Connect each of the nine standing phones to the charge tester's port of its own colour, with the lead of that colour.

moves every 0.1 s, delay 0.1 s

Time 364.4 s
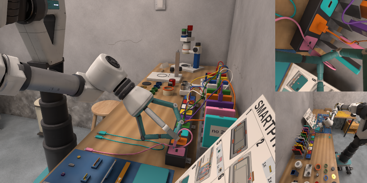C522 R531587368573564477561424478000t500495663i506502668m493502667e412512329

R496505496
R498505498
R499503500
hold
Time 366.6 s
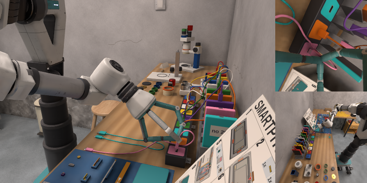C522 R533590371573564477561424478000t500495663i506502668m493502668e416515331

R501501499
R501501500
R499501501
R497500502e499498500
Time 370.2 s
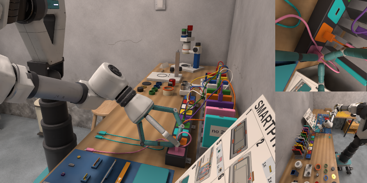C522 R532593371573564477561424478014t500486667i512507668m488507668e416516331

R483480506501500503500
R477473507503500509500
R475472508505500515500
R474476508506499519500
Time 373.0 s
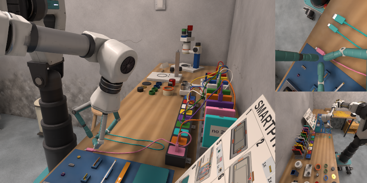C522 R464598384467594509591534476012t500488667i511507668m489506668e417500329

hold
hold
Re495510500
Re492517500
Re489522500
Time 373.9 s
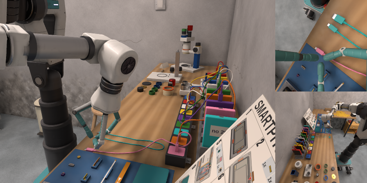C522 R465598384467594509591534476012t500488667i511507668m489506668e413511329

R499499502e491523503
Re491523504
Re491524505
Re491524505
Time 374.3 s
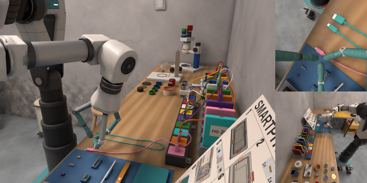C522 R465598384467594509591534476012t500488667i511507668m489506668e411519331

R499499501e492525506
Re492526507
Re492527509
Re492528510
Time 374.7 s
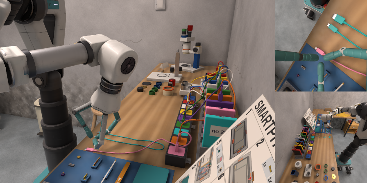C522 R465598384467594509591534476012t500488667i511507668m489506668e409528333

R501500500498500496500
R503502499495499491500
R506503498492499486500
R507504498490498483500
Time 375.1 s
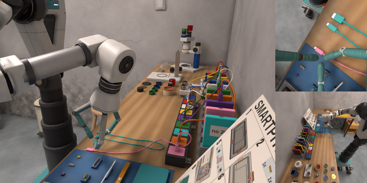C522 R466599383475597505593526475012t500488667i511507668m489506668e405532334

R508504497490498482500
R508504497490498481500
R508505497491498481500
R508505498491498481500
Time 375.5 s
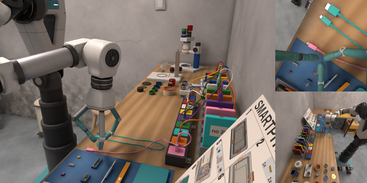C522 R470601381493600494597505475012t500488667i511507668m489506668e399531333

R508506498491498482500
R508508499491499482500e476509504
R506511499492499485500e475517508
R504514500494499489500e480516508
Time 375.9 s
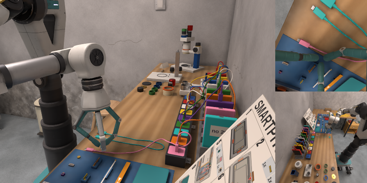C522 R475604380517597483596480478012t500488667i511507668m489506668e392534335

R502514500e487509505
R501513500e492504502
R501509503
R501504508
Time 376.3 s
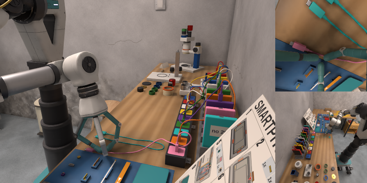C522 R476609379522596480595475480012t500488667i511507668m489506668e390538336

R502501511
R503500513t500499501
R504500513
R504500513e508505503
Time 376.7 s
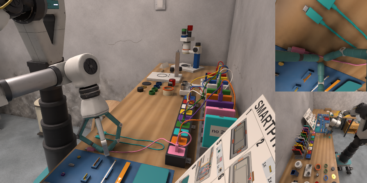C522 R477609383522596480594474480011t500489666i511507668m489506668e392542339

R504499513t500498502e509503502
R503499513
R502497510
R501494506
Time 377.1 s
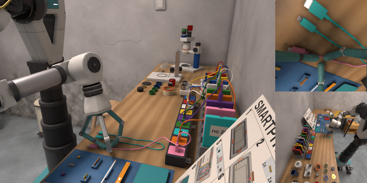C522 R478609386522596480595475480011t500488667i511507668m489506668e396544340

R500493502
hold
R499496501
Rt500501499
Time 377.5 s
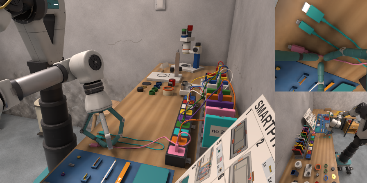C522 R478608387522596480595475480012t500487668i511507668m489506668e396544340

hold
hold
R499490502501500502500t500497500i503501500m497502500e500498498
R498481502503500505500e497518511
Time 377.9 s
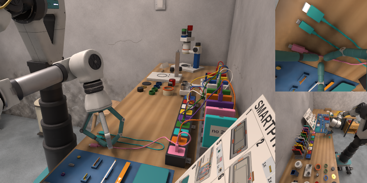C522 R478606387521596481595476479015t500486668i512507668m488507668e396544340

R495480502505501510500e501523515
R490485502508502516500e508512508
R489489502509502519500e518492496
R489491502510502521500t500502500i498499500m502499500e522481489
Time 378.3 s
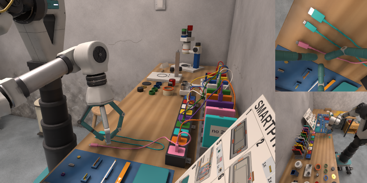C522 R475602388506599489597492477018t500485668i514508668m486508668e399548343

R489493503510501521500t500504497i495497497m505497497e522477487
R488493503510501521500t500502500i498499500m502499500e520477488
R489494503510501519500t500504498i495497497m505497497e518478490
R491494503509502517500t500509495i490494494m510494494e515480491
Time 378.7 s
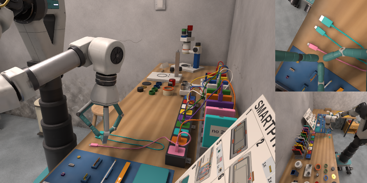C522 R469600389482598500595518476011t500488667i510506667m490506667e407541340

R493495503507501513500t500500501i501501501m499501501e511483492
R494496502505501510500e508486494
R496497502504501507500e505489495
Rm498501501e503490495
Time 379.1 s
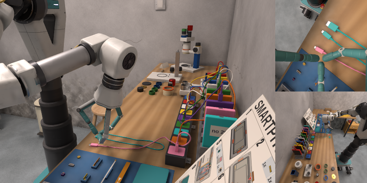C522 R467598390469595507592532476011t500488667i511506667m490506667e411537338

R498499501
hold
hold
hold
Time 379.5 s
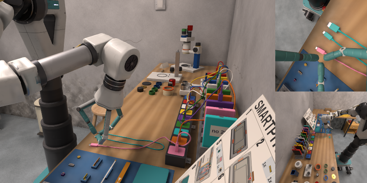C522 R466598390467594509591534476012t500488668i511506668m489506667e412535337

hold
Re500494498
Re503483493
Re505474490
Re507466487
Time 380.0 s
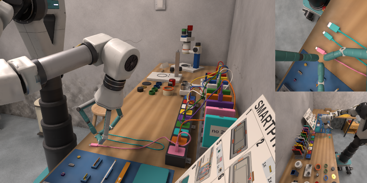C522 R466598390467594508591534476012t500488668i511506668m489506667e412534336

Re508456484
Re511447482
R500498500e511446483
Re506460489
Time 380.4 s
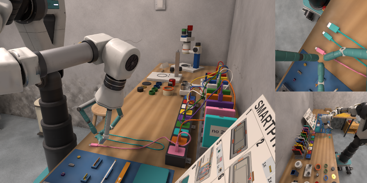C522 R466598390467594508591534477012t500488668i511506668m489506667e416522332

Re505469493
Re506472495
Re507472496
Re507473497
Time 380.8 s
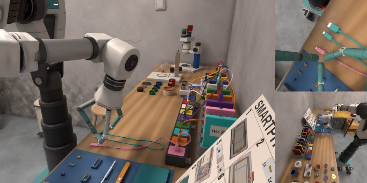C522 R466598390467594508591534476012t500488668i511506668m489506667e418511330

R499498501500500500500e507474498
Re506474498
Re507474499
Re508473500
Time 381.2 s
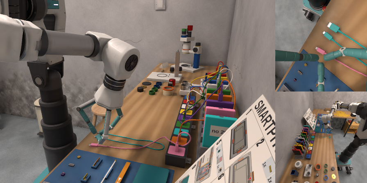C522 R466598390467594508591534476012t500488668i511506668m489506667e421502330

Re509472501
Re509475502
hold
hold
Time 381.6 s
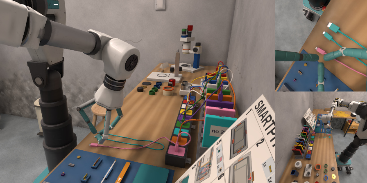C522 R466598390467594508591534476012t500488668i511506668m489506667e425494331

hold
hold
R500510503500495500500
R500520505500491500500
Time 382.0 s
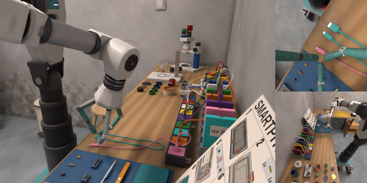C522 R466599390467594508591534478012t500488668i511506668m489506667e425494331

R500525505500491500500
R499522504
R498515502500498500500
R497508501
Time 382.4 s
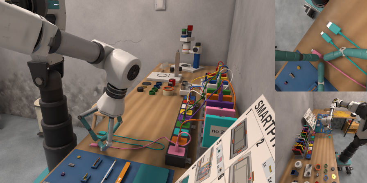C522 R466607391466594506593534485012t500488668i511506668m489506667e430498332

R496504501
R496502502
R496504502
R498506501
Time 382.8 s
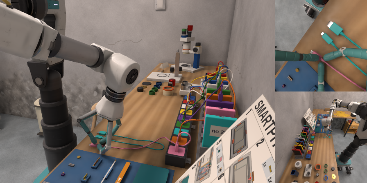C522 R465609391466594506593535485012t500488668i511506668m489506667e429499332

R499508501
R499508501
R499508501m500501501
R499508501
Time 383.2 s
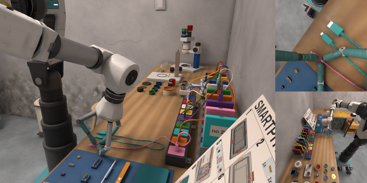C522 R465609391466594506593534485012t500487666i511505666m489505666e429499332

hold
Rt500501502i500502502m500502502
hold
Rt500502503i500503503m500503503
Rt500504502i496500502m504500502
Rt500504501i496499501m504499501
Rm504499501
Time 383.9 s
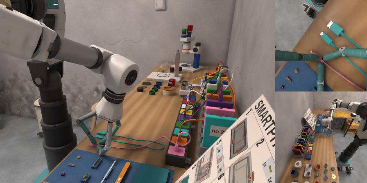C522 R465609391467594506593534485010t500487667i509505667m491505667e429499332

Rt500504501i496498501m500501501
Ri496498501
Ri500501501
hold
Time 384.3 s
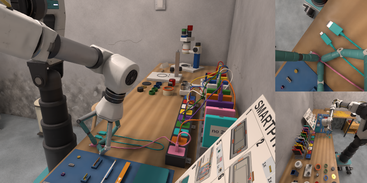C522 R465609391467594505593534485007t500489666i507504667m490504667e430499332

Rt500503501
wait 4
Rt500499501i499500500m501501500
Rt500501500i497498499m504499499
Rt500503499i495497498m506498498
Ri495498498m506499498
R497504501
R497499501
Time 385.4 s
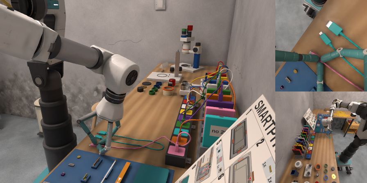C522 R466610391467594505593534485006t500489664i507502666m490503666e429499332

R497497501
R498496501
R498495501t500501500i494498498
R499492501t500501500m506498498
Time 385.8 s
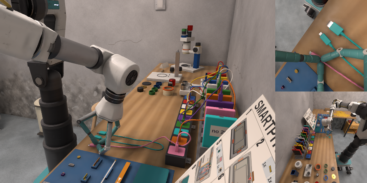C522 R465609391466594506593534485004t500491665i506502667m491504666e429499332

R499489501e498492499
R500486501t500502500i494498497e498490499
R500482502e496490498
R500479502m506498497
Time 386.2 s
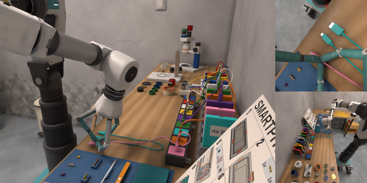C522 R465605391466594506593534485002t500493665i506502667m492503667e428496332

R499477501
R499476501t500501500i493498496
R499480501
hold
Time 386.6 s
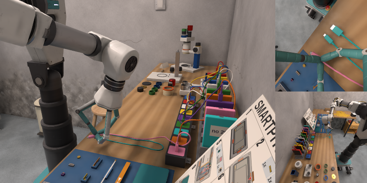C522 R465598391466594506593534485002t500493665i506502667m492503667e426493331

hold
hold
hold
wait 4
R504487500502497497500t500504498i490496494m509496495
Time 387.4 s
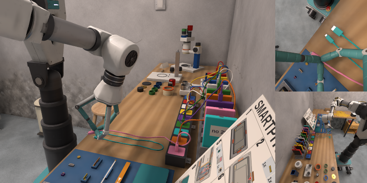C522 R465596391466594506593534485002t500493665i506502667m492503667e426493331

R509474500504493495500t500506497i488495493m511495494
R515458498506490491500m512495493
R519450498508487489500i487495493
R523447497509486488500
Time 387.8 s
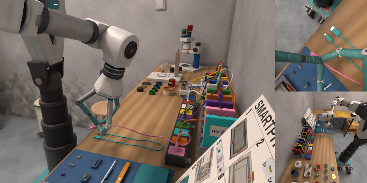C522 R469587391472596508596528494000t500495664i506501667m492503667e421489329

R525449497510485487500e478485496
R527454497510485487500t500505498
R529458496510485487500
R529463496509485487500
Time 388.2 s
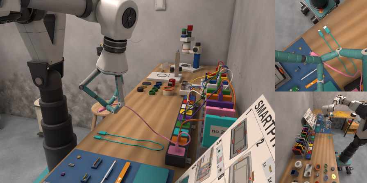C522 R479571390485598516598513514000t500495664i506501668m492503667e414485328

R531466495509485487500
R531469496510485487500
R532471496510485487500
R532473496510485487500
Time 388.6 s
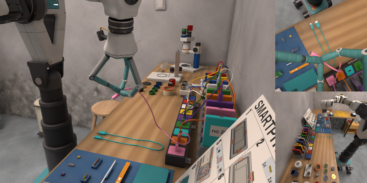C522 R490559389496597525595495532000t500495664i506502668m492503667e412484328

R533474495510485486500
R534477495510485486500
R535479495510485486500e505499501
R537482495510485486500e510499502
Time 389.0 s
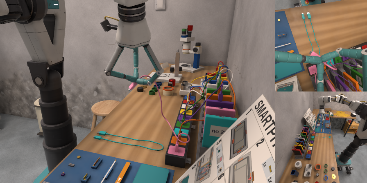C522 R504550387507592539584474548000t500495664i506502668m492503667e413484328

R538483495510485486500e514500503
R540487495509485486500e518503504
R541490494509485486500e523506505
R544494494510485486500e529506507
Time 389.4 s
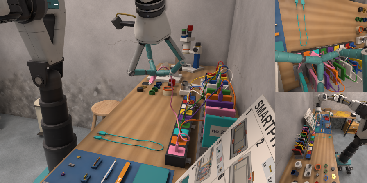C522 R519545386513585551568455558000t500496664i506502668m492503667e420484329

R546497494510485486500
R547502493510485487500
R549505493509485486500
R551508492509485486500
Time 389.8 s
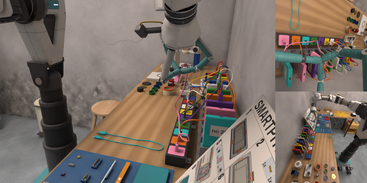C522 R533544384515577562552441562000t500496664i506502668m492503667e432487334

R552511492509486486500
R548516493508488489500e558519534
R540520495506491491500
R528521497504494494500
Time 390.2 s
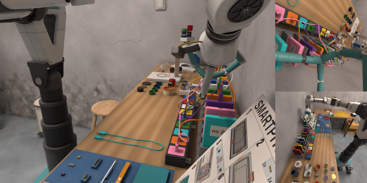C522 R551549381514568572532428562000t500496664i506502668m492503667e451493344

R516519499
R507514500
R502509500
hold
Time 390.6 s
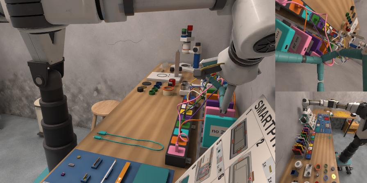C522 R557555381514565575527425561000t500496664i506502668m492503667e457497349

hold
R499499502
hold
hold
hold
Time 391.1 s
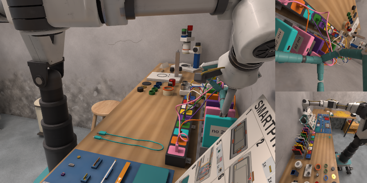C522 R557556381514565574527425561000t500496663i506502668m492503667e457497349

hold
R498498502
hold
hold
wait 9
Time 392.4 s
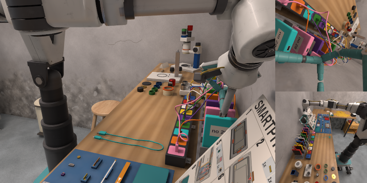C522 R557556381514565574527425561000t500496663i506502668m492503667e457497349

hold
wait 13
R498502501500499498500
R497506501500498497500
R498506502
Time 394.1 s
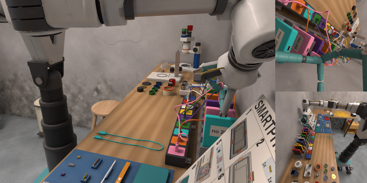C522 R557557380514565575524425561000t500496663i506502668m492503667e457498349

R499504503
hold
R500501504
R501501504
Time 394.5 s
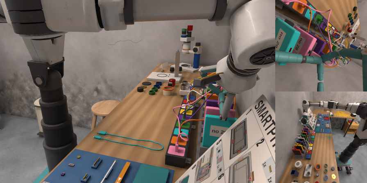C522 R557558381514565575524424561000t500496663i506502668m492503667e457499349

R502502504
R502502505
R501501505
R500500504
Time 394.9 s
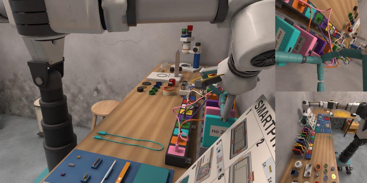C522 R558560382514565575524425561000t500496663i506502668m492503667e458500350

hold
hold
hold
R499500502
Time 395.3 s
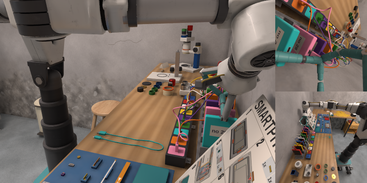C522 R558560382514565575524425561000t500496663i506502668m492503667e458500350

hold
R499501502
R499500502
hold
